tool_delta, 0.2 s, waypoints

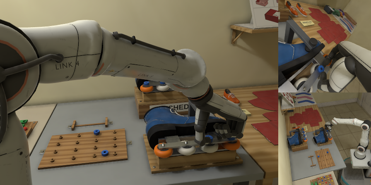R 211 423 603, 0 100 0, 92 0 40, 14, tips 23 40 155, 25 90 156, 9 62 105, -14 57 94, -30 55 85. Base. Camera 516, -2 38 93, 100 5 0

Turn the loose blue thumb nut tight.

R525496501499500500498t501502500i500501500m500500500r500500500l500500500
